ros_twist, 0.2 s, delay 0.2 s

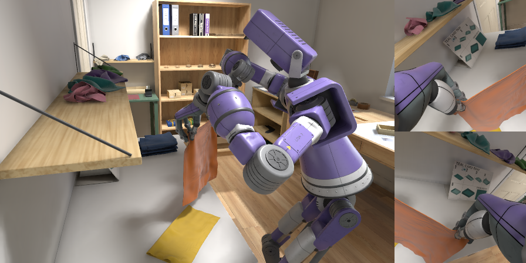R 387 -24 1129, 4 13 -99, 97 -25 0, 0, tips 14 46 125, 22 51 126, 4 50 126, -12 46 122. L 446 179 1127, -4 -14 -99, -94 33 0, 0, tips 10 -40 124, 21 -44 123, 3 -50 126, -13 -47 122. Base. Camera 324 1064 1460, 10 -94 -33, -99 -12 2

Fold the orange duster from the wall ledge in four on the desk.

right_twist: {linear: {x: 0.000, y: 0.000, z: 0.000}, angular: {x: 0.00, y: 0.00, z: 0.00}}
right_gripper: {position: 0.000}
right_thumb: {thumb_x: 0.000, thumb_y: 0.000, thumb_z: 0.000}
right_index: {index_x: 0.000, index_y: 0.000, index_z: 0.000}
right_middle: {middle_x: 0.000, middle_y: 0.000, middle_z: 0.000}
right_ring: {ring_x: 0.000, ring_y: 0.000, ring_z: 0.000}
left_twist: {linear: {x: -0.002, y: 0.000, z: 0.001}, angular: {x: 0.00, y: 0.00, z: 0.00}}
left_gripper: {position: 0.000}
left_thumb: {thumb_x: 0.000, thumb_y: 0.000, thumb_z: 0.000}
left_index: {index_x: 0.000, index_y: 0.000, index_z: 0.000}
left_middle: {middle_x: 0.000, middle_y: 0.000, middle_z: 0.000}
left_ring: {ring_x: 0.000, ring_y: 0.000, ring_z: 0.000}
cmd_vel: {linear: {x: 0.000, y: 0.000}, angular: {z: 0.00}}
